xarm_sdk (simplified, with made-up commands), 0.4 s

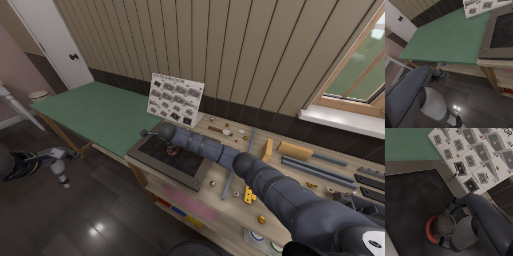R 598 13 70, -1 0 -100, 99 -17 -1, 45, tips 15 15 124, 24 75 125, 6 75 125, -10 43 56, -22 42 51. L 440 361 185, 0 0 -100, -99 -15 0, 96, tips 15 12 123, 21 -106 124, 4 -106 125, -13 -107 122, -28 -104 102. Base. Head -10 42. Camera 133 -14 599, 73 -13 -67, -18 -98 0
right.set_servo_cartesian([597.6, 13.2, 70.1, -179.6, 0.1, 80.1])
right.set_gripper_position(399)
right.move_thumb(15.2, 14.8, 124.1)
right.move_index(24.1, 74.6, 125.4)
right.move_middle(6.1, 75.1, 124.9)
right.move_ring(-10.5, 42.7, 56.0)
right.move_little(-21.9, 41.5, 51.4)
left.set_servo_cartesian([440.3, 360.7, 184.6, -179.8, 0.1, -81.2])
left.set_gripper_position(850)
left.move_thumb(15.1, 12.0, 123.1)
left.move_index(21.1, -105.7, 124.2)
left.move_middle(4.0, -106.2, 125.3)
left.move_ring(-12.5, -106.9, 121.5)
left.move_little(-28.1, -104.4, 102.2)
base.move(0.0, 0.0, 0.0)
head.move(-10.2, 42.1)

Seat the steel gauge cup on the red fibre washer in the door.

right.set_servo_cartesian([595.7, 14.0, 69.2, -179.7, 0.0, 80.1])
right.set_gripper_position(266)
right.move_thumb(16.8, 35.7, 120.4)
right.move_index(22.8, 64.0, 123.5)
right.move_middle(6.1, 64.4, 122.1)
right.move_ring(-10.7, 43.0, 55.7)
right.move_little(-21.4, 41.1, 51.7)
left.set_servo_cartesian([440.2, 360.5, 184.7, -179.8, 0.1, -81.2])
base.move(-0.2, 0.0, 0.0)
